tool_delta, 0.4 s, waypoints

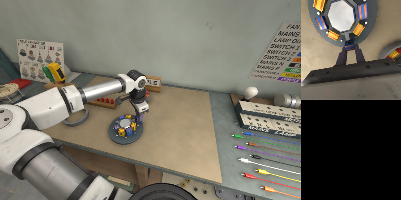R -56 490 409, 0 100 1, -52 -1 86, 24. Base. Head 14 43. Camera 552, 0 68 74, 100 0 0

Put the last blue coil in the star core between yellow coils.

R515500504501501500492 B500500500 E500500
